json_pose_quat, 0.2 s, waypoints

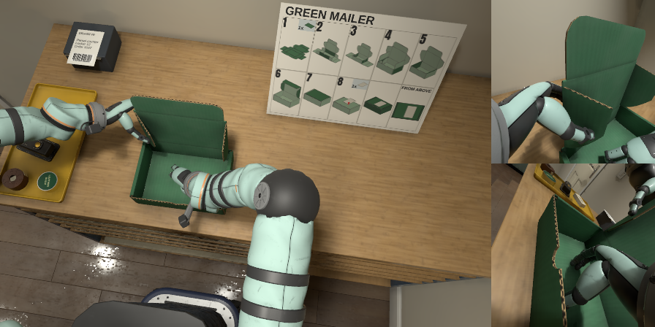R 470 -10 14, 0 1 -100, 63 78 1, 59, tips 12 2 104, 18 73 105, 3 74 105. L 571 69 143, -18 -72 -67, -97 25 0, 60, tips 15 -3 104, 18 -76 105, 3 -76 105. Base. Camera 214 -200 950, 34 5 -94, 14 -99 0
{"right": {"position": [0.470, -0.010, 0.014], "rotation": [0.000, 0.335, 0.942, 0.006], "gripper": 0.059, "thumb": [0.012, 0.002, 0.104], "index": [0.018, 0.073, 0.105], "middle": [0.003, 0.074, 0.105]}, "left": {"position": [0.571, 0.069, 0.143], "rotation": [0.321, 0.561, -0.721, 0.250], "gripper": 0.060, "thumb": [0.015, -0.003, 0.104], "index": [0.018, -0.076, 0.105], "middle": [0.003, -0.076, 0.105]}, "base": [0.000, 0.000, 0.000]}

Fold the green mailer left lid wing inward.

{"right": {"position": [0.470, -0.012, 0.003], "rotation": [-0.002, 0.336, 0.942, 0.006], "gripper": 0.058, "thumb": [0.013, 0.005, 0.105], "index": [0.018, 0.075, 0.105], "middle": [0.003, 0.075, 0.106]}, "left": {"position": [0.572, 0.068, 0.142], "rotation": [0.320, 0.563, -0.720, 0.251], "gripper": 0.057, "thumb": [0.015, -0.005, 0.104], "index": [0.018, -0.074, 0.105], "middle": [0.003, -0.074, 0.105]}}
